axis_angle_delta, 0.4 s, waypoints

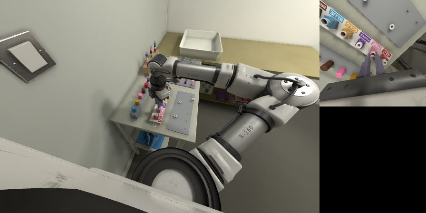R 592 125 96, 0 0 -100, -64 -77 0, 15. Camera 242 20 544, 59 16 -79, 27 -96 0

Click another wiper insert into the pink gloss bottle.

position: -0.1 -0.1 -0.4; rotation: 0.53 -0.84 -0.10 0.1; gripper: 0.6
